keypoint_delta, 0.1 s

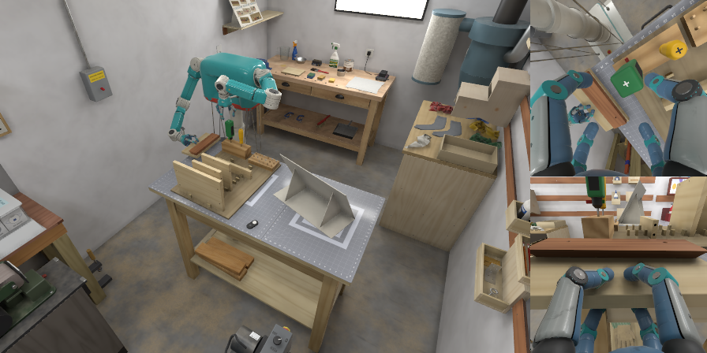R -472 1140 1750, 86 0 -51, -36 71 -61, 22, tips 0 -17 122, 17 0 122, 0 18 123, -18 0 123. L -236 870 1671, 1 98 21, 93 7 -35, 79, tips 0 46 123, 46 0 123, 0 -46 123, -46 0 123. Base. Camera 2123, 0 63 77, 100 0 0

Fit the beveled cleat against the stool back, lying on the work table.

R500502501494509489504488508t499522486i463506469m497456454r542504456 L509504518497501450501509481t500500500i500500500m500500500
